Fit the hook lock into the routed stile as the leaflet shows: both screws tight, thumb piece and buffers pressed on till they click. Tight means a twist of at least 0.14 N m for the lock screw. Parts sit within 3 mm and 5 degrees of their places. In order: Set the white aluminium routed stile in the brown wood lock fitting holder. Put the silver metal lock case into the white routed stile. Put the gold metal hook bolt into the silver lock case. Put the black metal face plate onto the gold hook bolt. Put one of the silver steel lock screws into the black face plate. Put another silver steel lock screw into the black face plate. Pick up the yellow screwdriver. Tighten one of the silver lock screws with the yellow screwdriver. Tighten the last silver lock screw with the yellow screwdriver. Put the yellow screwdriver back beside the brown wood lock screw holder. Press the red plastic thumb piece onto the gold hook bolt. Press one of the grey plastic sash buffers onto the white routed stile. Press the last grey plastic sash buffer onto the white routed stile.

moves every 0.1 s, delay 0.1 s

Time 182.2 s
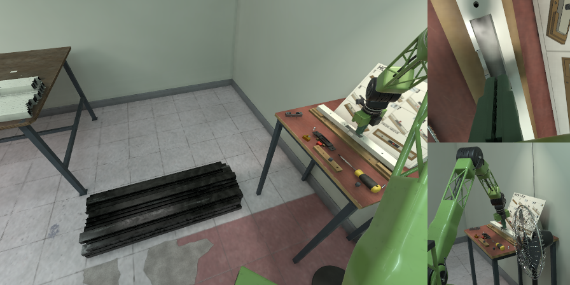C545 R666655422516598508593483532000e616512345

R501501500499500502540
R501500501498499504540
R501500502497499507535
R501501501496499509500
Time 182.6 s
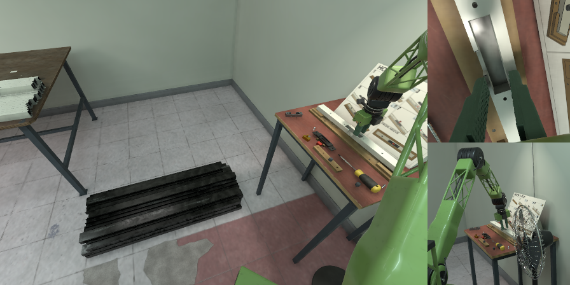C545 R666655422510599505594489533040e618513345

R502502501496499508500
R502504501497499507500
R501507500
R501509500
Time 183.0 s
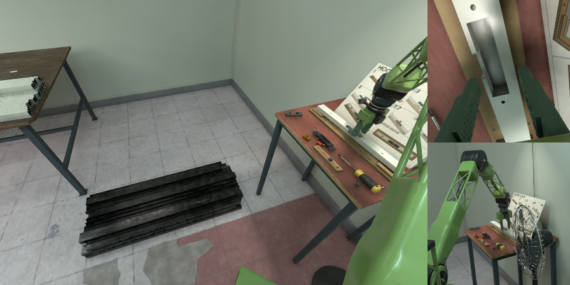C545 R667657422500600501594499534047e622517347

R499507500
hold
hold
R500500500500500500460
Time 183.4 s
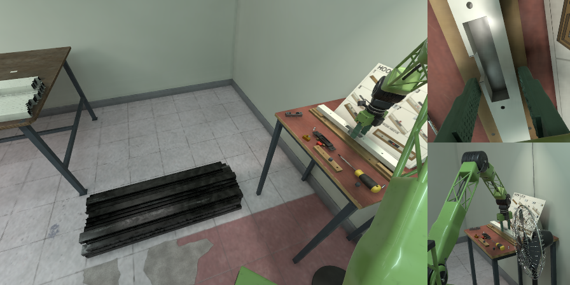C545 R667658422500600501594499534047e622518348

R500501500500500500460
R500500500500500500460
R500500500500500500490
R500500500500500500490
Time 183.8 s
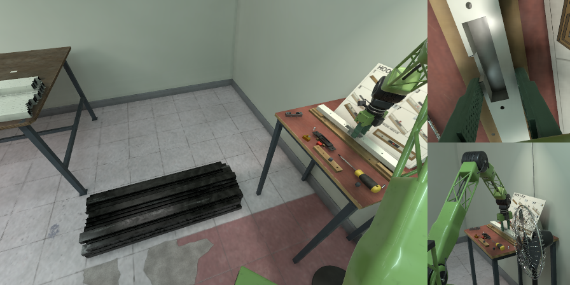C545 R667658422500600500594500534040e622518348

R500500500500500500490
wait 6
R500500501
hold
hold
hold
R500496500
R500492500
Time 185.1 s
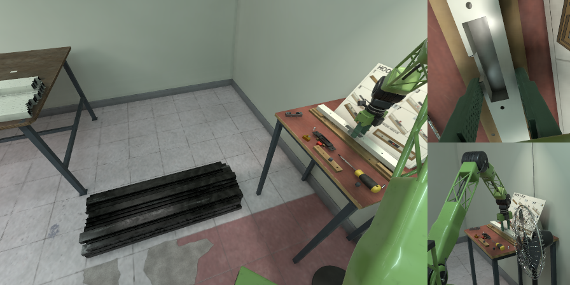C545 R667658422500600500594500534040e622518348

R499488500500500499500
R499488500501500497500
R498491499503501493500
R498496498505502491500
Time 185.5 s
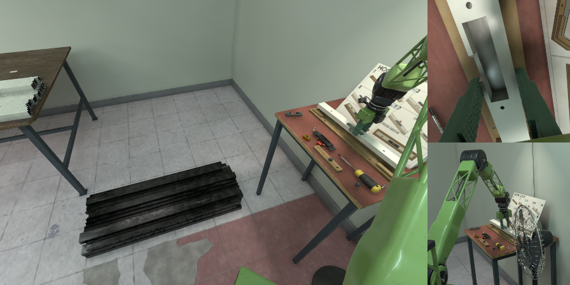C545 R667654422506600502594494533040e619515346

R497500498505501491500
R498502499504500493500
R498501500
hold
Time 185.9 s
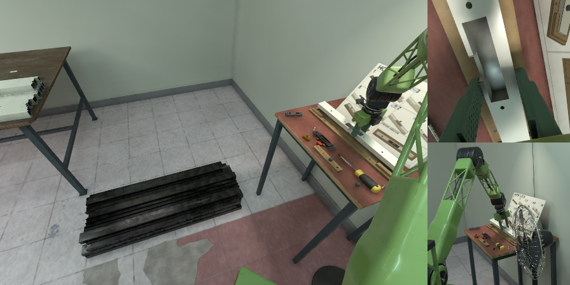C545 R666655422516598508593483532040e616512345

hold
hold
R500502500
R500506500
R501507500
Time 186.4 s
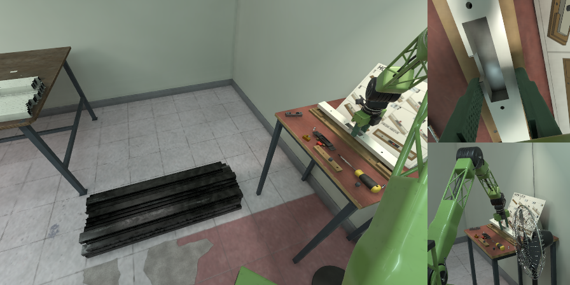C545 R666656422515599508593483532040e616512345

R501505500
R500502499
R500500497
R501500497
